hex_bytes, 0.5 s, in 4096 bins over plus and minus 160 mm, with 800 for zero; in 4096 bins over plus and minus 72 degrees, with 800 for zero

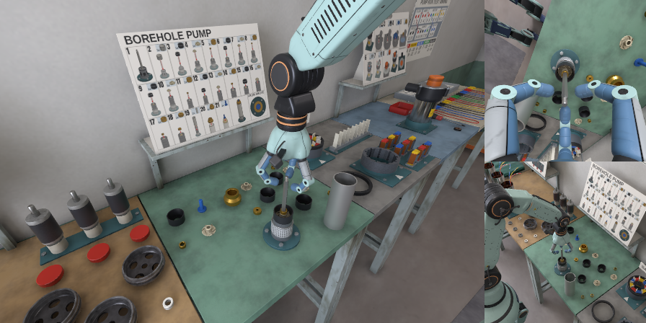R 94 351 438, 0 100 0, -57 0 82, 35, tips 0 -27 133, 21 12 133, -22 12 133. Base. Camera 1336, -2 55 84, 100 3 0

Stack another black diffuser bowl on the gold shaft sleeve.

6A3AD27A18027FD79C81080079C87984782785F7C182C85F800800800
